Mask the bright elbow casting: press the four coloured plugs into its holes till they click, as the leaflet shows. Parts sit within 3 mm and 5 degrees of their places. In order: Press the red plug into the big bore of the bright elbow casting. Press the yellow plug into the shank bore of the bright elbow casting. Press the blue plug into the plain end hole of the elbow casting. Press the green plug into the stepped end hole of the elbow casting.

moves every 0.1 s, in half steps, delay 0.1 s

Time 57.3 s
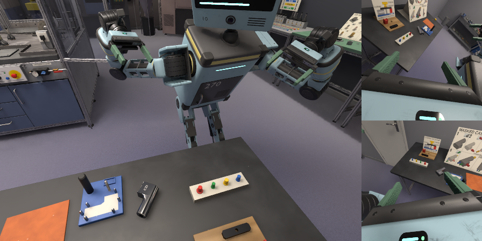C538 R462554407554549432431480430110e418592484 L592563399424546455439470573110e670603446

hold
B500498498
B501492493
B501484486
B501477479
B502472474
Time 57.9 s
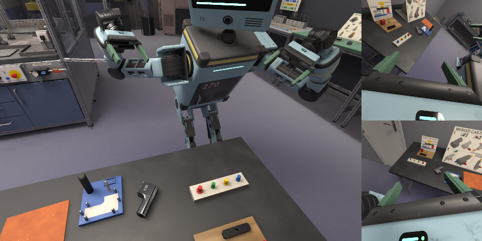C538 R456554407552549430429479432110e415592485 L586563396422546457441470575110e666602442

B502469471
B502467470
B502468471
B502472474
B502477478
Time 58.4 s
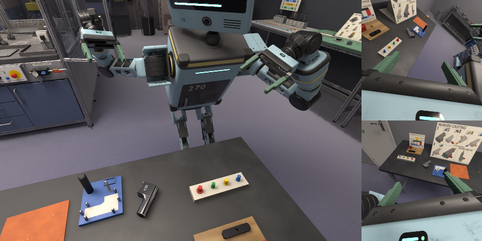C538 R431555410545549425422480440110e400592492 L559563385418546466449470581110e645603423

B501483484
B500490491
hold
hold
hold
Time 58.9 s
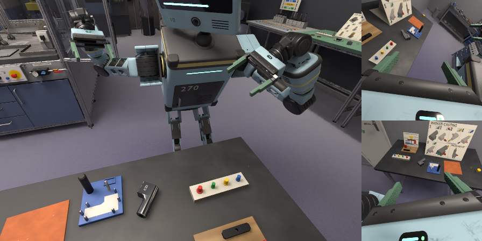C538 R422555412542549424420480443110e393593496 L549563382417547469453470583110e634602415

hold
hold
hold
hold
R514510479503498497460e483506469 L492518483501494496460
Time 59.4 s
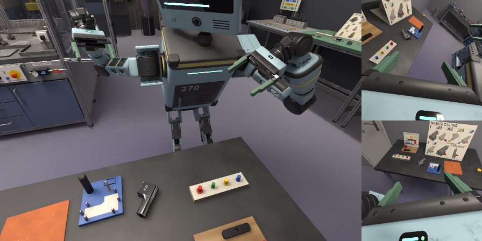C538 R423554412542549424420480443110e393592496 L549563382417546469453470583110e634602415

R527520453507496494460e474500455 L482538465504488489460
R536530431511494494460e471484453 L472556447505482485460
R544534421512494491460e473474459 L468566437504478483460
R547538418512496491500e474462459 L465572436504478481460e485506487
R547538416511498494500e477450460 L463570436504480481466e467500481
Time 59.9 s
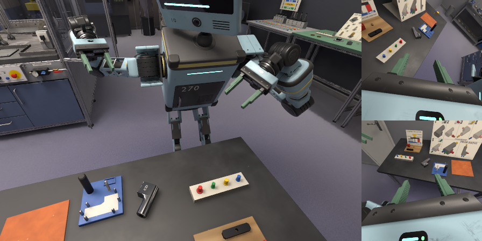C538 R431561397548553430422489439058e387590486 L543576370428557460438473574057e631603412

R547542416511502494500 L462570439502482481500e458508478
R547546418513506495500 L461572437500484484500
R545546418512510497500 L463572436499486484500
R545546418512512497500 L464572438497490484500
R545548418512516497500 L464570438495492485500
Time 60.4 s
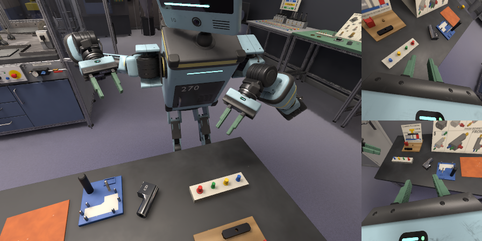C538 R444573375547559435419500441054e381577471 L533595353445568452425484564030e621604407

R544548419510518500500 L464570438493492487500
R542550421511522502500 L464570438491494488500
R542554421511528502500 L465568442490496490500
R542556421509532502500 L471554453490498492500
R540556422509534504500 L478538466492498493500
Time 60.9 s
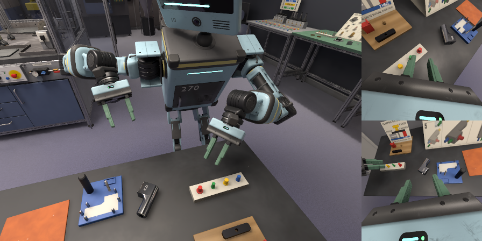C538 R456588353534567434409506458054e380571441 L523613338455570445420497560030e609608404

R540556423509538504500e545534359 L487520480
R539558426509542504500e561532366
R537558428507546505500
R538562430508550507500
R535562435508550507500e587528395
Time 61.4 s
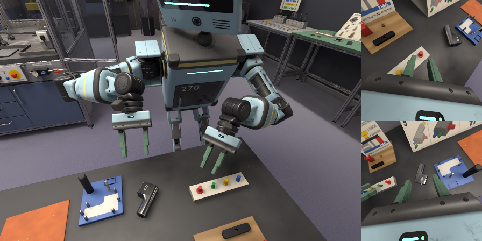C538 R467604334507574433400505495054e393580405 L521617334457570442420500560030e606609404

R532558442505548505500e585522414
R525546454503542503500e576518434
R517532467503532503500
R507516484500518502500
hold
